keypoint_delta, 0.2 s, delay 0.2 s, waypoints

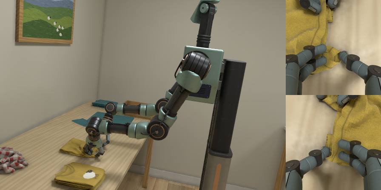R -187 626 1469, -20 88 -44, -98 -21 3, 13, tips 0 -14 143, 12 16 145, -12 16 145. L -191 625 1363, -3 85 53, 95 19 -24, 21, tips 0 19 145, 12 -20 146, -12 -19 145. Base. Camera 646, 2 19 98, 99 -12 0

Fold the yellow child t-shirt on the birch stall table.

R496502500487497500513503500t500514496i500487497m500486497 L498504500480496505520504495t500479490i500517494m500516495 B500500500
